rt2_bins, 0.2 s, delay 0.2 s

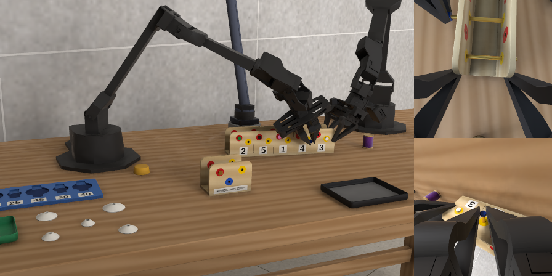R 257 59 48, -28 53 -80, -21 -84 -49, 9. L 222 156 41, -10 -48 -87, -97 23 -1, 60. Camera 1323 -754 404, -87 41 -26, 43 91 1

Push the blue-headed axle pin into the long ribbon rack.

0 118 130 128 128 129 130 255 128 128 128 128 128 128 63
